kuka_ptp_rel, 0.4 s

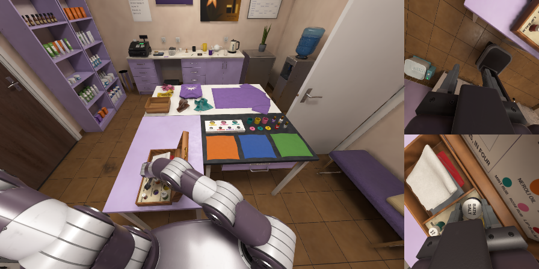R joints -53 70 10 57 -36 44 105, 459 194 886, 38 -18 -91, -42 -91 0, 45. L joints 69 11 29 120 -1 20 -50, 160 454 998, -1 0 -100, 31 -95 0, 56. Torso joints 787. Base. Camera 23 -2 1666, 70 -5 -71, -6 -100 0

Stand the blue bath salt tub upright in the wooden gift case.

R: PTP_REL {A1 -0.02, A2 1.17, A3 0.08, A4 -0.85, A5 -0.24, A6 -0.32, A7 0.36}
R: GRIP(37.9)
